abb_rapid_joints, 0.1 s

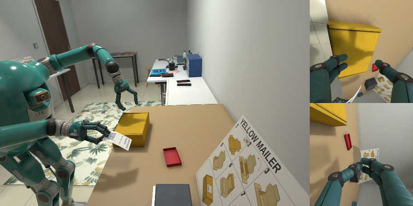R joints 68 72 -75 123 -17 -67 105, 599 -240 954, 98 1 -18, 18 1 98, 0, tips 0 -5 144, 12 7 146, -12 6 146. L joints 114 51 -99 86 95 -46 -116, 629 65 953, 38 -29 -88, 92 11 36, 65, tips 0 42 145, 12 -40 146, -12 -41 146. Torso joints 449. Base. Camera 899 -845 1357, -12 91 -39, 99 10 -7
T_ROB_R: MoveAbsJ [68.2,71.8,-75.1,122.6,-17.0,-66.6,105.1], vmax, fine, tool0;
T_ROB_R: g_MoveTo 0.0;
T_ROB_R: Set_thumb [0.0,-5.5,144.5];
T_ROB_R: Set_index [11.5,6.6,146.2];
T_ROB_R: Set_middle [-11.5,6.5,146.3];
T_ROB_L: MoveAbsJ [114.3,51.1,-98.7,86.3,95.1,-46.3,-115.8], vmax, fine, tool0;
T_ROB_L: g_MoveTo 65.2;
T_ROB_L: Set_thumb [0.0,41.7,145.3];
T_ROB_L: Set_index [11.5,-40.4,146.4];
T_ROB_L: Set_middle [-11.5,-40.8,146.5];
Set_torso [448.9];
Set_base [0.0,0.0,0.0];

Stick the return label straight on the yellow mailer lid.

T_ROB_R: MoveAbsJ [70.6,63.6,-75.2,121.6,-15.2,-73.1,101.0], vmax, fine, tool0;
T_ROB_R: Set_thumb [0.0,9.1,136.4];
T_ROB_R: Set_index [11.5,-5.8,140.3];
T_ROB_R: Set_middle [-11.5,-6.2,140.2];
T_ROB_L: MoveAbsJ [108.8,50.0,-93.5,74.0,103.5,-45.2,-133.0], vmax, fine, tool0;
T_ROB_L: g_MoveTo 65.8;
T_ROB_L: Set_thumb [0.0,42.2,145.1];
T_ROB_L: Set_index [11.5,-40.3,146.4];
T_ROB_L: Set_middle [-11.5,-40.2,146.5];
Set_base [0.2,-0.1,0.0];
